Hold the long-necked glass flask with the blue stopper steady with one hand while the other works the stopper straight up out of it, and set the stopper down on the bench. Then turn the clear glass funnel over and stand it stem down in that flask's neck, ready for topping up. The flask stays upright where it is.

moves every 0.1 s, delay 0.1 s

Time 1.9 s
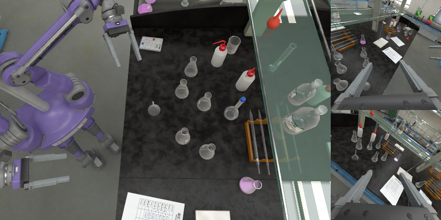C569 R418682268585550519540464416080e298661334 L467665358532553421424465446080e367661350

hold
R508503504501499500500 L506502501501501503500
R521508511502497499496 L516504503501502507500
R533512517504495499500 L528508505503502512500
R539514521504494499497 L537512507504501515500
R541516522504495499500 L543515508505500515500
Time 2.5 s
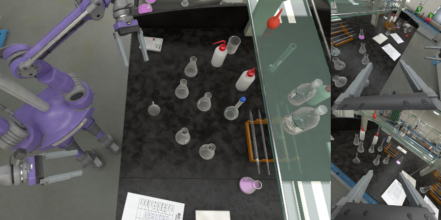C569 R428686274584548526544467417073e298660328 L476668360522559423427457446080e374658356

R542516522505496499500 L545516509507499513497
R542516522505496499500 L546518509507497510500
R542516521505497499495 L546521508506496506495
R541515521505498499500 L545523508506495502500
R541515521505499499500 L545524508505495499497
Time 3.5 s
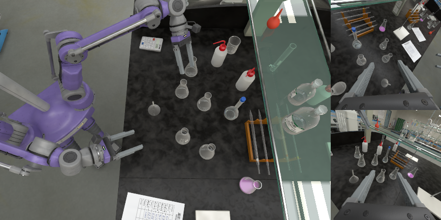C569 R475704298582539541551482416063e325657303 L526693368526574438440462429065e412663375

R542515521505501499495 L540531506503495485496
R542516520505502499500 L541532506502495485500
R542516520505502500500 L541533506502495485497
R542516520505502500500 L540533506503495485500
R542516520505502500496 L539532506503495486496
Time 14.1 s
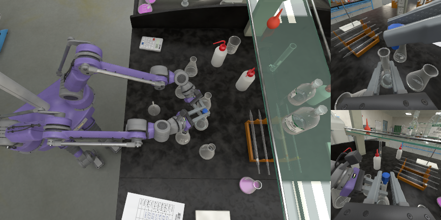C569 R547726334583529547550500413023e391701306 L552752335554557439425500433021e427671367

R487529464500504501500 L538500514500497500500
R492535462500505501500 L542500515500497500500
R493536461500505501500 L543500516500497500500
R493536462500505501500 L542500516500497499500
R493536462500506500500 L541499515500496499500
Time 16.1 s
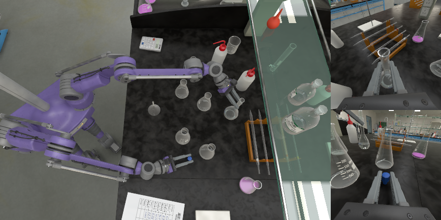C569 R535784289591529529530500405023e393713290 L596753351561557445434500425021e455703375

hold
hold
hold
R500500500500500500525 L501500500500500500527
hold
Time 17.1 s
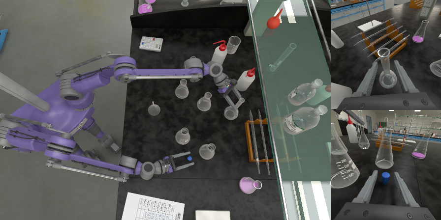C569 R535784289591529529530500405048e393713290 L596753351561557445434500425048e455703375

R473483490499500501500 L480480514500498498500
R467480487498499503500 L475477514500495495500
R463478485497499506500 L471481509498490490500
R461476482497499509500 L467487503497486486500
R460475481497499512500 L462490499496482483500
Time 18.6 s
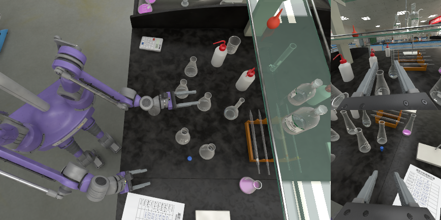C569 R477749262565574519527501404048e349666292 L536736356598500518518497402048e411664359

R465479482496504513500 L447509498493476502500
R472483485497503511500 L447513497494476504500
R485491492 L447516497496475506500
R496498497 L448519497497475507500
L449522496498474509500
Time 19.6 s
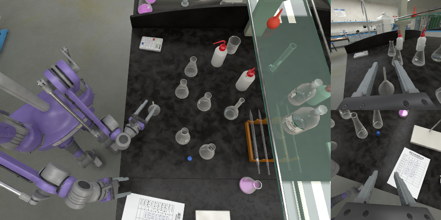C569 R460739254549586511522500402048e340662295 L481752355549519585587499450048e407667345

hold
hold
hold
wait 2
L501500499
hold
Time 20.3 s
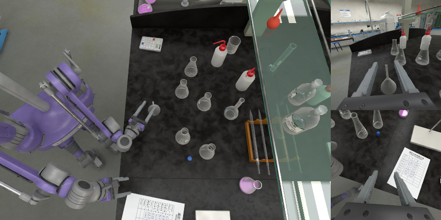C569 R460739254549586511522500402048e340662295 L480753354546519587589500454048e408667344

L501500500
hold
hold
L502509504500500500496
L504518509500500500492
R500500500500501501500 L506523511
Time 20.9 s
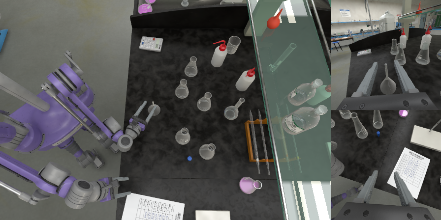C569 R460739254549586511522500402048e340662295 L481756355546519587589500454048e410668343

L507525512500500500493
R500500500500500500500 L506526512
R500500500 L506526512499500500496
L506524511
L505520510
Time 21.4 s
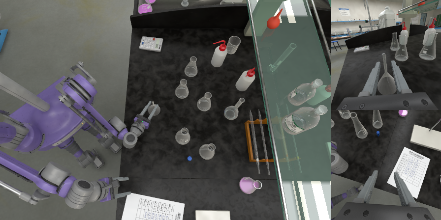C569 R460739254549587511521500402048e340662295 L484769362546519587589500453032e420677337

L502511506
L500503502
hold
L500500500500500500468
hold
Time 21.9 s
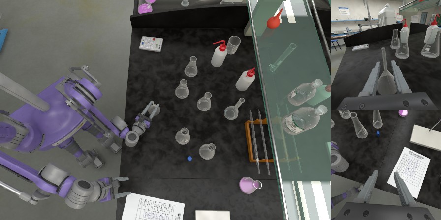C569 R460739254549587511521500402048e340662295 L485774364546519587589500453032e424680335

hold
hold
hold
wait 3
L500491500
L500482500
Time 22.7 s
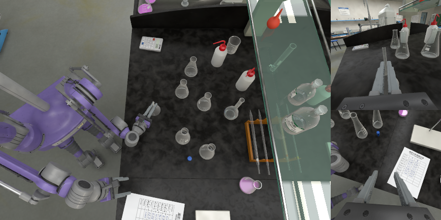C569 R460739254549587511521500402048e340662295 L485774364546519587588500453007e424681335

L500477500
L500474500
L500475500
L500480500
L500489500
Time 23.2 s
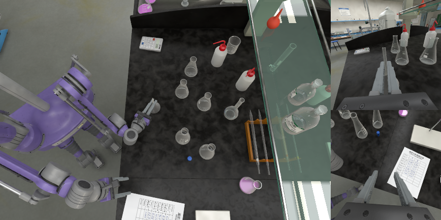C569 R460739254549587511521500402048e340662295 L485761364546520587589500454007e416671342

hold
hold
hold
L504488499503502501500
L511476499506504502500
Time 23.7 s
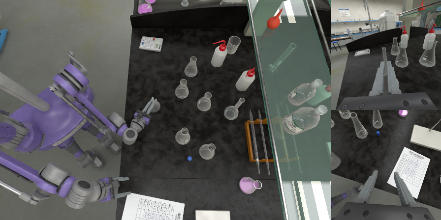C569 R460739254549587511521500402048e340662295 L485759364546519587588500453007e414670344

L525471498512507504500
L538469497520510506500
L546470495526510508500
L549471494529510509500
L549472494531508510500
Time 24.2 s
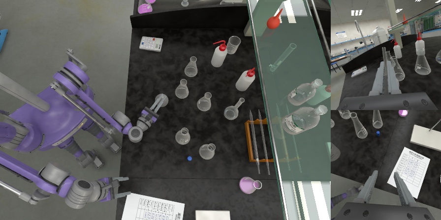C569 R460739254549587511521500402048e340662295 L501743363556500583581523445007e415670345

L547473495532506510500
L545476495532504511500
L543478494532502512500
L540480494532501513500
L538483495531500513500
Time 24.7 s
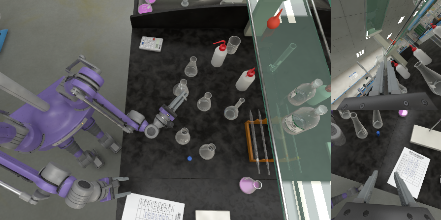C569 R460739254549587511521500402048e340662295 L527729360567467567566567466007e427677345

L536485495531498513500
L535487495531497513500
L533489495531497514500
L532490495531496514500
L531492496530495513500
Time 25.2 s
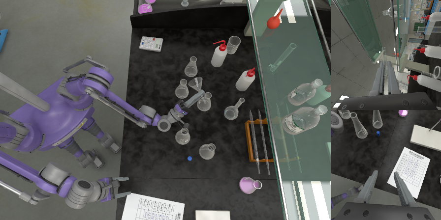C569 R460739254549587511521500402048e340662295 L547721357575452545546587516007e434682349

L530493496530495513500
L529495495531495514500
L528496496531495514500
L527496497530495513500
L527496497530495512500
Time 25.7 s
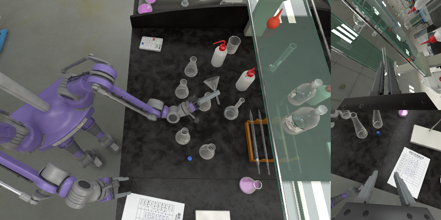C569 R460739254549587511521500402048e340662295 L564717354584452524521570568007e438683354

L527497497530495512500
L528498496530495512500
L529498497528495510500
L531500498525496509500
L533502499520497508500
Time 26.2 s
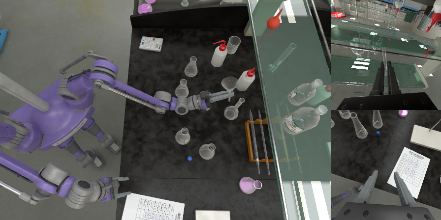C569 R460739254549587511521500402048e340662295 L579716352592462508501524597007e439683358

L532504500514498505500
L529505500508499502500
L524505501503499501500
L513503501
L503501500
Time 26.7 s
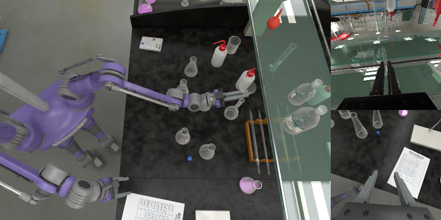C569 R460739254549587511521500402048e340662295 L596718352595469504496501600007e446691359

hold
hold
hold
hold
L501504500
L501509500
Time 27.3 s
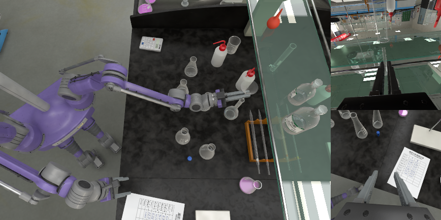C569 R460739254549587511521500402048e340662295 L597718352595469504496501600007e447692359

L501512500
L502512500
L502512500
L501513500500500502500
L502514500500500504500
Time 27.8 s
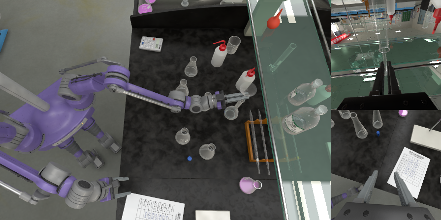C569 R460739254549587511521500402048e340662295 L597724352595469504496501600007e449695359

L503514500500500505500
L503513500500500506500
L502510500500500506500
L501505500500500504500
hold
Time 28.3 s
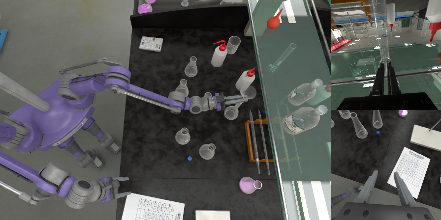C569 R460739254549587511521500402048e340662295 L599731352597478504496500600007e450696359

hold
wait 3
L499500501
hold
L500500500
hold
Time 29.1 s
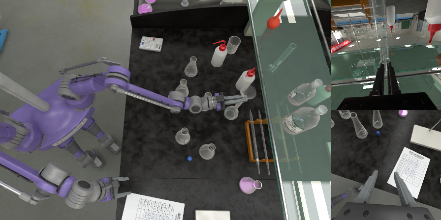C569 R460739254549587511521500402048e340662295 L599732353598479504496500600007e449695359

hold
L500500500500500500510
hold
hold
hold
L500500500500500500512
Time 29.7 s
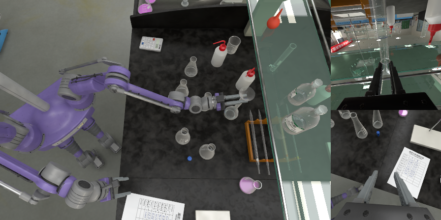C569 R460739254549587511521500402048e340662295 L599732353598479504496500600017e449695359

hold
hold
hold
L500500500500500500529
hold
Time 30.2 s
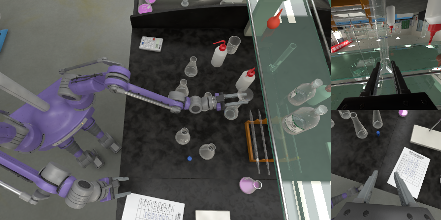C569 R460739254549587511521500402048e340662295 L599732353598479504496500600036e449695359

hold
hold
L493500500
L482500499
L472499498
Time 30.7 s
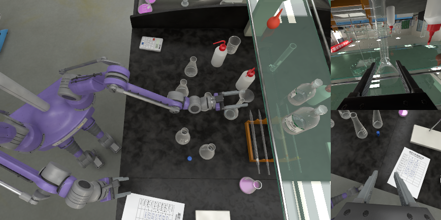C569 R460739254549587511521500402048e340662295 L596732353598479504496500600058e449694359

L465497498
L459493499
L455486498
L453481498
L453480498
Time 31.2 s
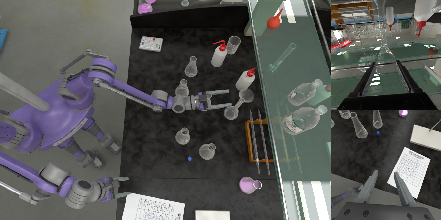C569 R460739254549587511521500402048e340662295 L575727352598479504496500600058e437681358

L459481498
L467484499
L479490499
L491496499
hold
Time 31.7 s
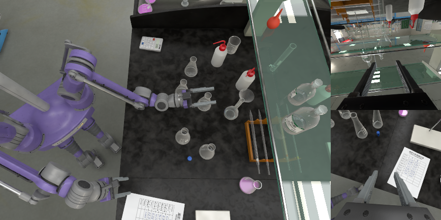C569 R460739254549587511521500402048e340662295 L557719351598479504496500600058e421669359

hold
hold
hold
hold
hold
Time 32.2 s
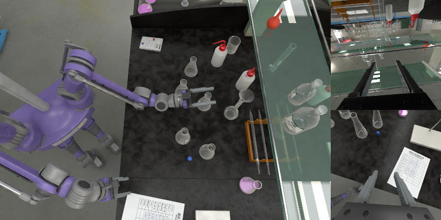C569 R460739254549587511521500402048e340662295 L557719351598479504496500600058e421669359

hold
hold
hold
hold
hold
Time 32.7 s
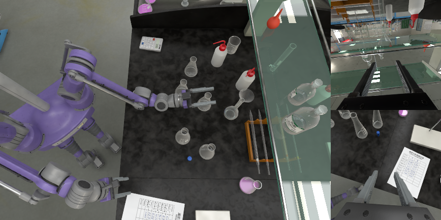C569 R460739254549587511521500402048e340662295 L557719351598479504496500600058e421669359

done
